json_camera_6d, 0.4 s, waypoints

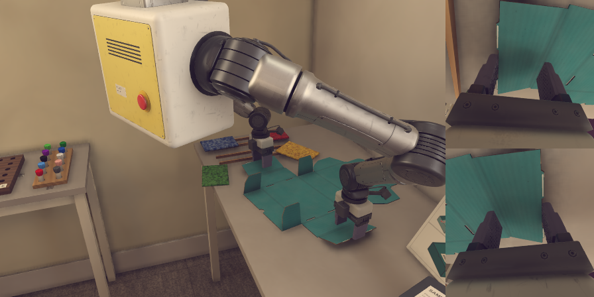R 366 225 1154, 4 88 48, 44 41 -79, 63. L 151 47 1544, 8 92 39, 44 32 -84, 61. Base. Camera 1565, -6 -90 -44
{"right": {"position": [0.366, 0.225, 1.154], "rotation": [0.895, -0.242, 0.374, 0.444, 0.415, -0.794], "gripper": 0.063}, "left": {"position": [0.151, 0.047, 1.544], "rotation": [0.893, -0.241, 0.381, 0.443, 0.318, -0.838], "gripper": 0.061}, "base": [0.000, 0.000, 0.000]}

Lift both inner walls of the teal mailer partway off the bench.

{"right": {"position": [0.353, 0.189, 1.163], "rotation": [0.892, -0.245, 0.381, 0.452, 0.434, -0.779], "gripper": 0.061}, "left": {"position": [0.162, 0.031, 1.510], "rotation": [0.890, -0.244, 0.385, 0.447, 0.301, -0.843], "gripper": 0.060}, "base": [0.000, 0.000, 0.000]}
